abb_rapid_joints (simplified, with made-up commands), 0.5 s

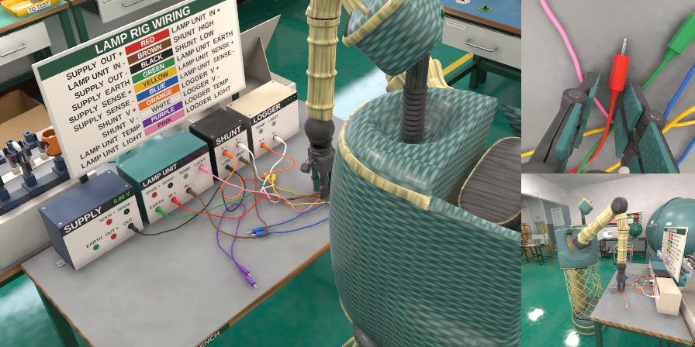R joints 128 24 -7 131 -118 -13 -147, 471 -370 804, -3 -4 -100, -88 47 0, 28. Torso joints 700. Base. Camera -321 911 2064, 50 -61 -62, -81 -58 -8
MoveAbsJ [128.0,23.7,-6.8,131.4,-117.6,-13.1,-146.7], v10, fine, tool0;
g_MoveTo 27.9;
Set_torso [699.6];
Set_base [0.0,0.0,0.0];

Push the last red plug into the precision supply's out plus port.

MoveAbsJ [127.5,23.8,-6.5,131.2,-117.7,-13.7,-146.4], v10, fine, tool0;
g_MoveTo 0.2;
Set_base [0.1,0.0,0.0];
